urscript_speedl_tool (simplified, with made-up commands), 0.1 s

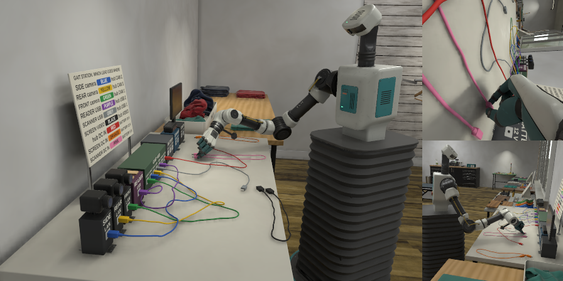R -43 506 1458, -66 75 -6, 9 0 -100, 0, tips 13 37 124, 16 57 125, 6 44 70, -10 40 62, -21 39 56. Base. Camera 1325, 1 28 96, 100 -2 0

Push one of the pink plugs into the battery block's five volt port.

speedl(in_tool([-0.148, 0.066, -0.072, 0.13, -0.03, 0.18]), a=5)
rq_move(255)
set_thumb([-0.004, -0.055, 0.035])
set_index([-0.016, 0.054, 0.039])
set_middle([0.000, 0.001, -0.017])
set_ring([0.000, 0.000, -0.012])
set_little([0.000, 0.000, 0.000])
set_base([0.000, 0.000, 0.00])
